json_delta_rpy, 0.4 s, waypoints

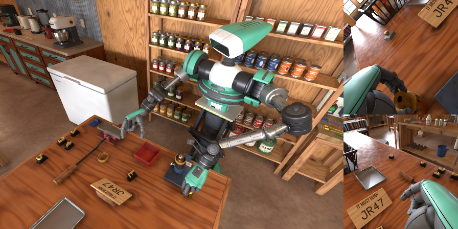R 611 -142 212, 47 41 -78, 66 -75 0, 48, tips 15 4 125, 15 90 126, 6 43 74, -10 40 66, -21 39 60. L 567 173 68, 2 1 -100, -100 5 -1, 25, tips 15 -26 124, 24 -66 125, 6 -66 125, -10 -43 56, -22 -42 51. Base. Camera 944 328 794, -62 -47 -62, -64 77 6

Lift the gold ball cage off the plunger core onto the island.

{"right": {"position": {"x": 0.1, "y": -0.1, "z": 0.1}, "thumb": {"thumb_x": -0.1, "thumb_y": -0.6, "thumb_z": 0.3}, "index": {"index_x": 0.0, "index_y": 0.2, "index_z": 0.0}, "middle": {"middle_x": 0.0, "middle_y": 0.0, "middle_z": 0.1}, "ring": {"ring_x": 0.0, "ring_y": 0.0, "ring_z": 0.5}, "little": {"little_x": 0.3, "little_y": -0.2, "little_z": 0.5}}, "left": {"position": {"x": -0.1, "y": -0.1, "z": -0.4}, "grip": 0.47, "thumb": {"thumb_x": 0.0, "thumb_y": 9.4, "thumb_z": 0.0}, "index": {"index_x": 0.0, "index_y": -10.3, "index_z": 0.1}, "middle": {"middle_x": 0.0, "middle_y": -11.6, "middle_z": 0.1}, "ring": {"ring_x": 0.0, "ring_y": 2.8, "ring_z": 5.9}, "little": {"little_x": 0.1, "little_y": 1.8, "little_z": 4.7}}}
